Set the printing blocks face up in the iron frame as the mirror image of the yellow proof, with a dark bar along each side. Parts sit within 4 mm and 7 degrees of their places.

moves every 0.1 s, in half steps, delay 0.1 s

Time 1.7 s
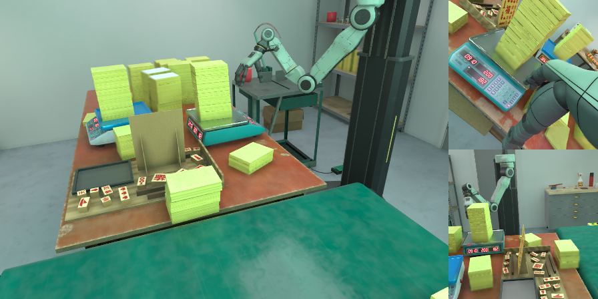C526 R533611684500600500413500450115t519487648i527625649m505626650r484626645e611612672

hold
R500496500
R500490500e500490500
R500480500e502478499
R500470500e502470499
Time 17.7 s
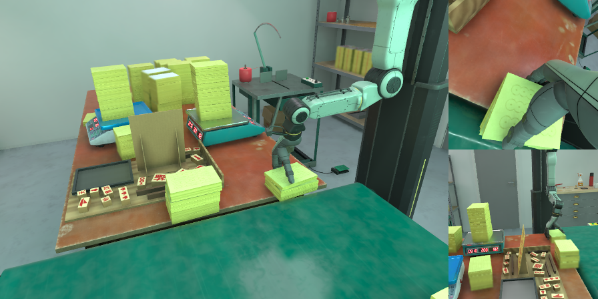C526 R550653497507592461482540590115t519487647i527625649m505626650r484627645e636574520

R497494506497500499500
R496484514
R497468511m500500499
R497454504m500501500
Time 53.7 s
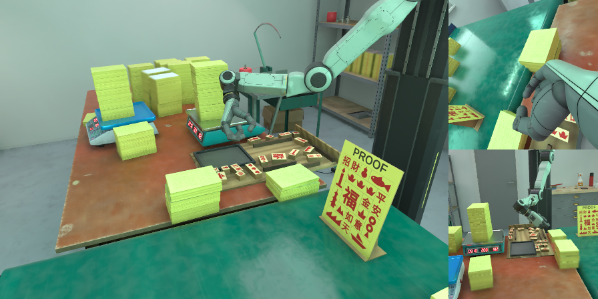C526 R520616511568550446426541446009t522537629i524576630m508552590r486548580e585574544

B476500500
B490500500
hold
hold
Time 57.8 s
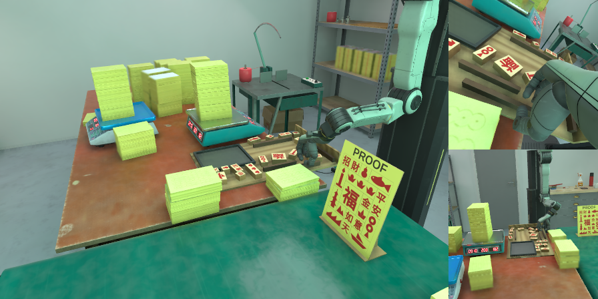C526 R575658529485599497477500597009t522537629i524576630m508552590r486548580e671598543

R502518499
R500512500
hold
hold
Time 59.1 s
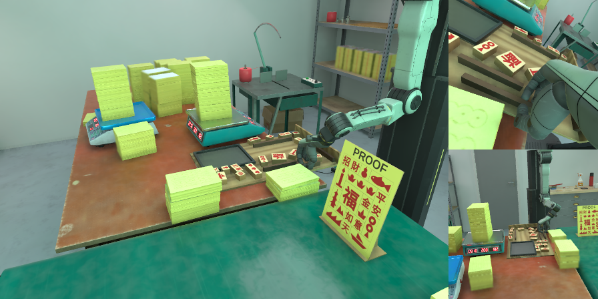C526 R575661529485599496476500597000t522541629i525569631m508552590r486548580e671598543

Rt501507495i501492495
Rt501507496i501493496m500500496r500500496
Rt501508497i502491496m500500496r500500497
Rm500500496r500500497
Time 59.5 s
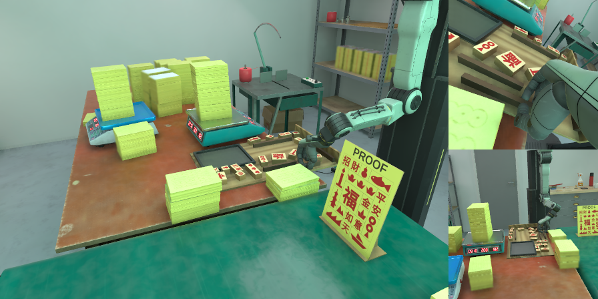C526 R575662529485599496476500597000t522542628i525568630m508552585r487548575e671598543

Rm500500496r500500497
Rm500500496r500501497
hold
R500492500m500500496r500501497
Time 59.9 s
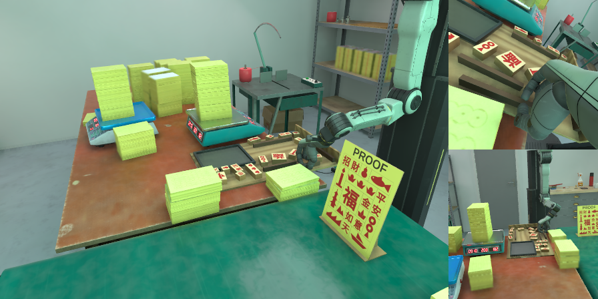C526 R575661529485599496476500597000t523542628i525567631m508552580r486549572e671598543

R500482500
R500472500m500501498r500501497
R497462504
R482454521504496500500m500502499r500502499
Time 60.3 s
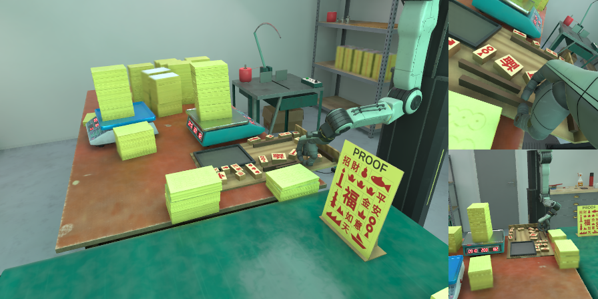C526 R575657529485599496476500597000t523542628i525567631m508553577r486550568e671598543

R460452543510492501500
R438468569514488501500
R421488588517484502500
R414494596521484504500
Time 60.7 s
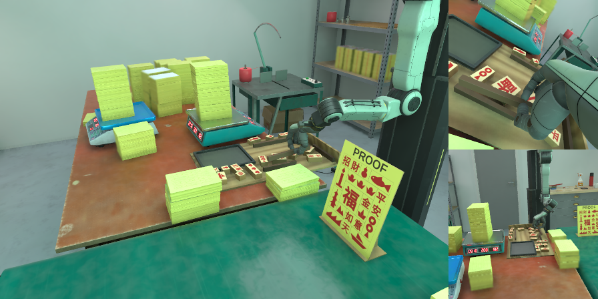C526 R565649541485599503469493595000t523542628i525567631m508554576r486552568e669599541

R415494598522484506500
R417494597520484507500
R417496597520484507500
R415496598520484507500
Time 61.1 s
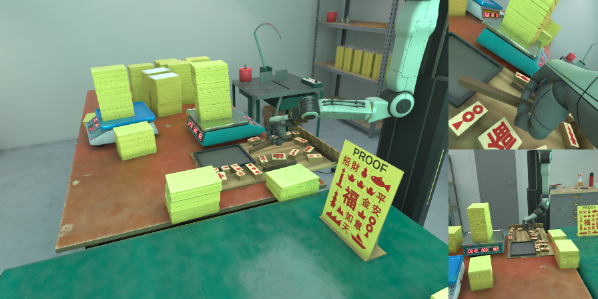C526 R546647564481597514458479588000t523542628i525567631m508554576r486552568e660599538

R418496594520484507500
R431496578516486507500
R448496559513490507500
R467498539510494506500
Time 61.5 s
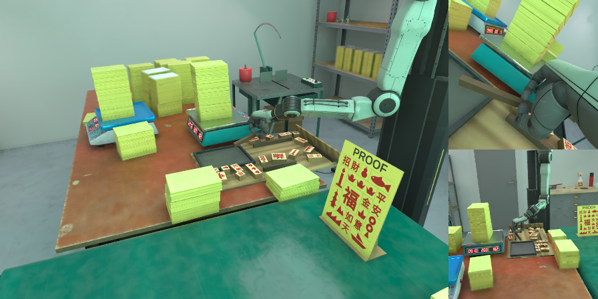C526 R529646583476594524450467580000t522542628i525567631m508554576r486552568e649598539

R480500522505496504500
R491500509502498503500
hold
hold
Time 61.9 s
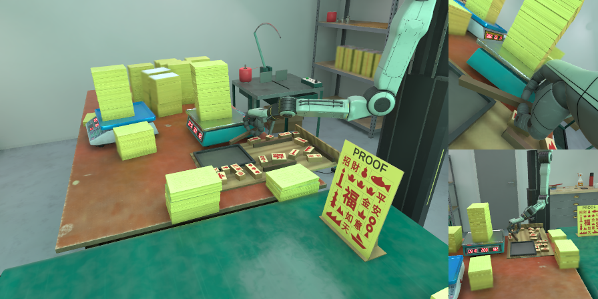C526 R525646588473593526449463577000t522542628i525567631m508554576r486552568e645598540

hold
R500500500 B503500500
B513500500
B527500500
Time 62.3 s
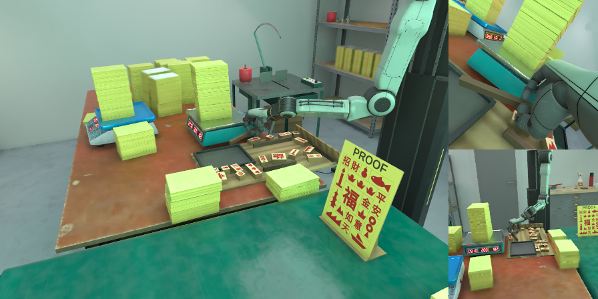C526 R525646587472592526449463577000t522542628i525567631m508554576r486552568e645598540

B539500500
B546500500
B549500501
B547500501
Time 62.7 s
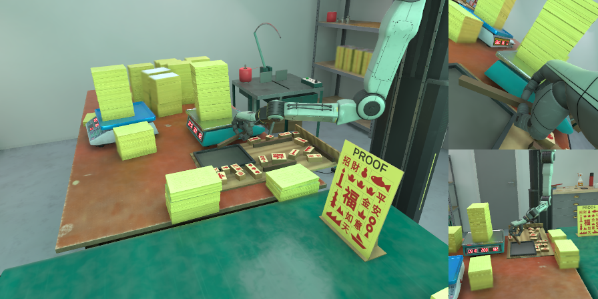C526 R509646577472592526449463577000t522542628i525567631m508554576r486552568e632598531

B540500500
B529500500
B516500500
hold
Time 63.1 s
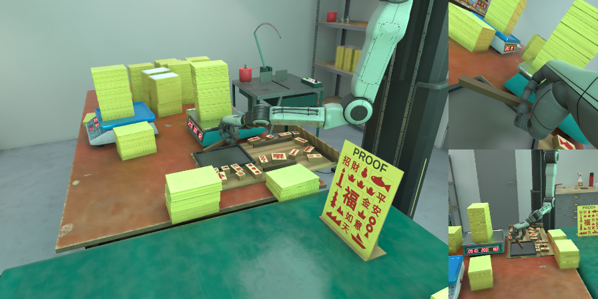C526 R495646568473592527449463577000t522542628i525567631m508554576r486552568e617598521

hold
hold
hold
hold
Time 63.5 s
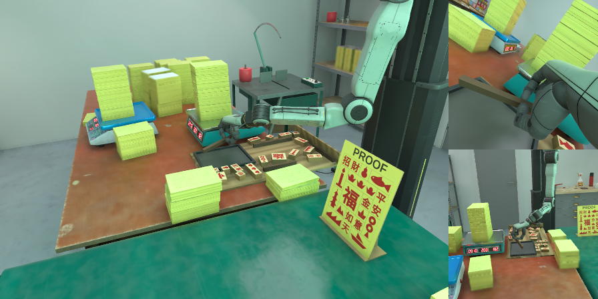C526 R496646569472592526449463577000t522542628i525567631m508554576r486552568e616598521

hold
hold
hold
R500510500
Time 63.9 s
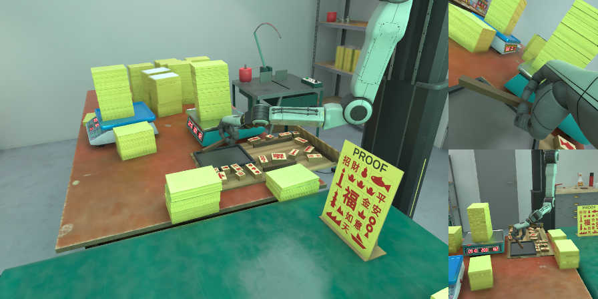C526 R496646568472592526449463577000t522542628i525567631m508554576r486552568e616598521

R498518501
R498514501
hold
hold
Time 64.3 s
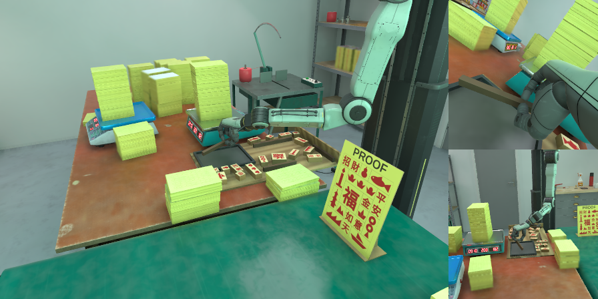C526 R495649568473592526449463577000t522542628i525567631m508554576r486552568e615598521

hold
R497500502484502495500
R490504503470504492500
R490516503478504494500
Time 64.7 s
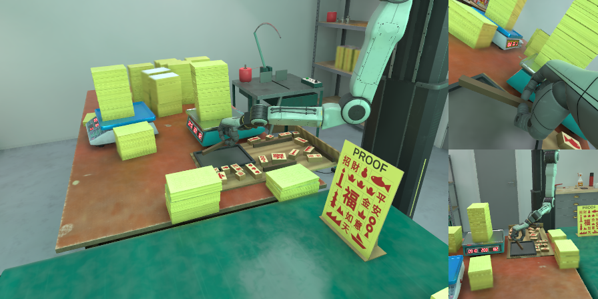C526 R495649568475595519449470581000t522542628i525567631m508554576r486552568e614598521

R498530501t502508498i501491495
R502532499
R501526497
R500520500
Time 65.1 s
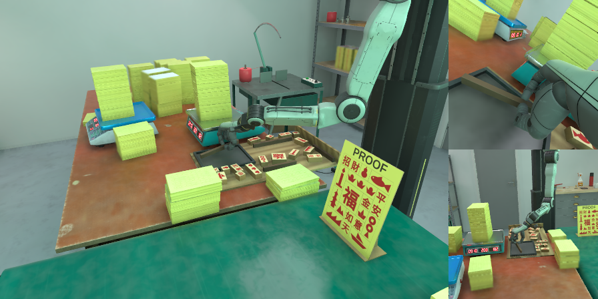C526 R495655568477596513450477583000t523542629i525568631m508554576r486552568e611597523

R499514503500502500500
R498508508499512503500
R496506514499520503500
R495504516499522503500
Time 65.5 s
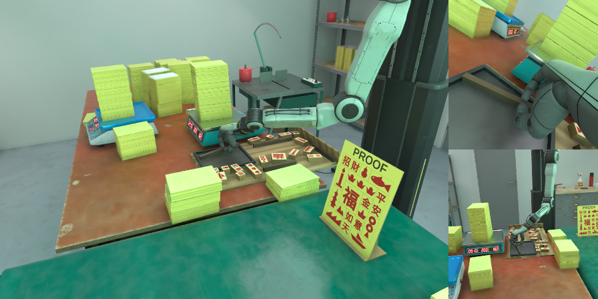C526 R494658570477596514455476586000t523542629i525568631m508554576r486552568e609597523

R495504516499522503500
R496504518499522503500
R495502516499522503500
R498502513499518503500
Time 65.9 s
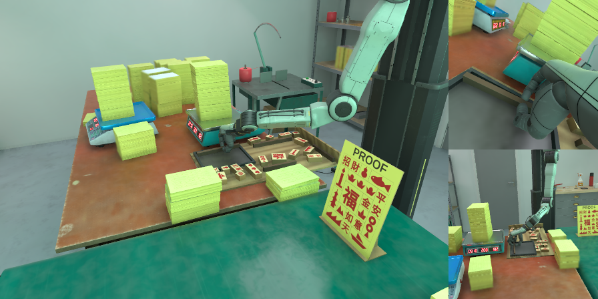C526 R493659574477596517471476593000t523542629i525568631m508554576r486552568e603595523

R499502510499514503500
R499504507499510503500
R498504505500506500500t501506497i501493496
R499500503500504500500t500502499i500498499
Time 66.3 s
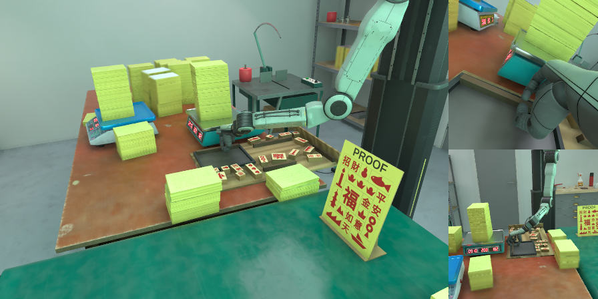C526 R493660576477595519481476595000t523542629i525567631m508554576r486552568e599594524

Rt500499500i500501500
hold
Ri500501500
Rt501499500i500501500
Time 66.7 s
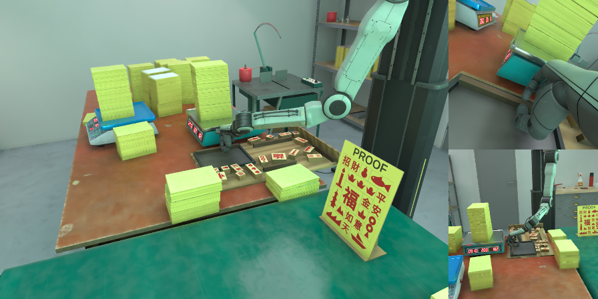C526 R493660576477595519482476595002t523540629i524569631m508554576r486552568e598593524

Rt501497500i500503500
Rt500495500i499506499m500499504r500499503
R500500500t499497499m500498508r500499506
Rt499500500i499502500m500498509r500499506
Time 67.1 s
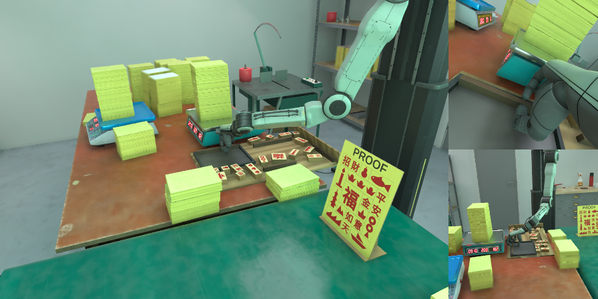C526 R493660576477595519482476595008t523537629i524574631m508553578r486551570e598593524

Rm500500507r500499506
R500496500m500500506r500498505
R500490500m500500503r500498505
R500476500m500500502
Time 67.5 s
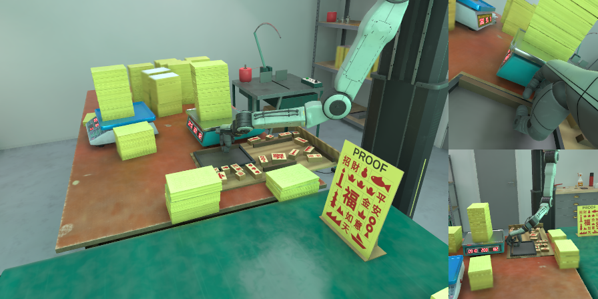C526 R493659576477595519482476595007t523538629i524575631m508552588r487549577e598593524

R500464500
R500474500
Rm500500501
R500500500
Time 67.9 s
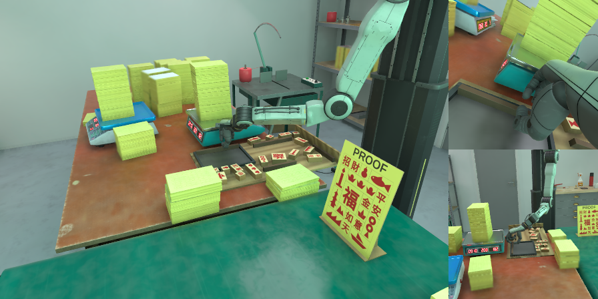C526 R493654576477595519482476595007t523538629i524575631m508552589r487548580e599594524

hold
R505498497t500501500i500499500
R530498476498500497500t500502499i501497499
R558500452493500492500t500501500i500499500
R576498435492500491500
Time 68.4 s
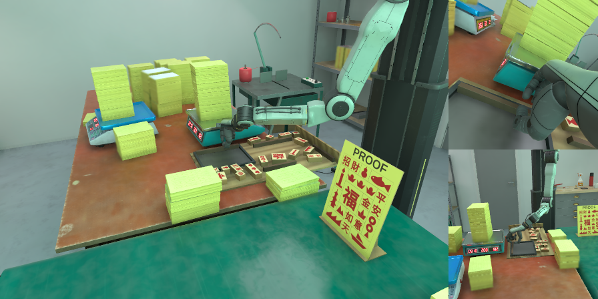C526 R495654574478596519481477596005t523538629i524574631m508552589r487548580e602595523

R585498427491500489500
R588500423489500488500
R588500423489498488500
R588500423490498487500
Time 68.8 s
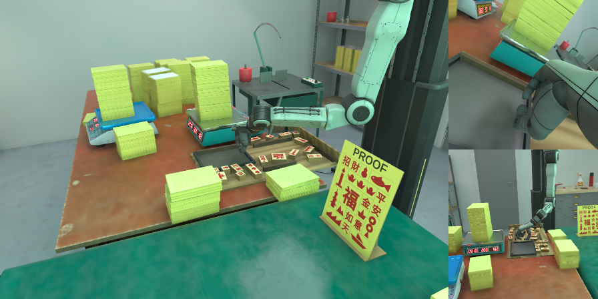C526 R514653558485598512480485597005t523539629i524573631m508552590r487548580e618598519

R589500425490498487500
R589500425490500487500
R583500428490500487500
R566500442491498489500
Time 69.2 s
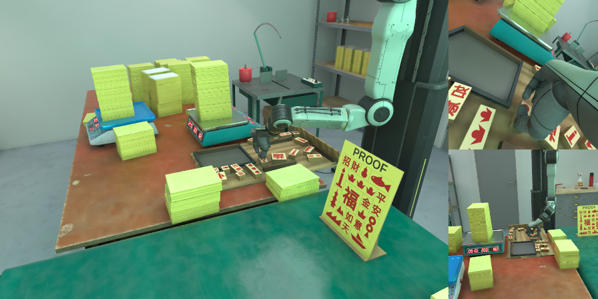C526 R534653541494600506478493597005t523539629i524573631m508552590r487548580e634599519

R548500459492498491500
R531500473494500494500
R518500483495500496500
R511500491
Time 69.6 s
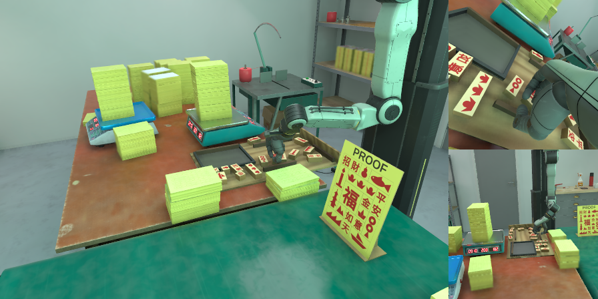C526 R545653531499600501477498597005t523539629i524573631m508552590r487548580e641599521

hold
R500500500
hold
R497504499
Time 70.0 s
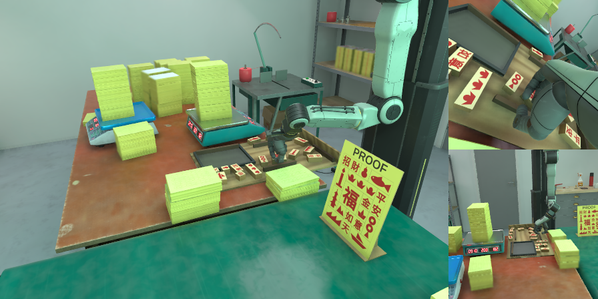C526 R547653530500600500477500597005t523539629i524573631m508552590r487548580e642598521

R497518499500498500500
R496530500
R498532501500498500500
R500528500
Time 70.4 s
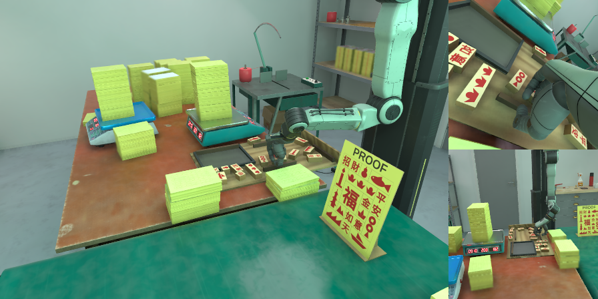C526 R546657530501600500476500597005t523539629i524573631m508552590r487548580e641599521

R500520500
R500512500
R500506500
hold
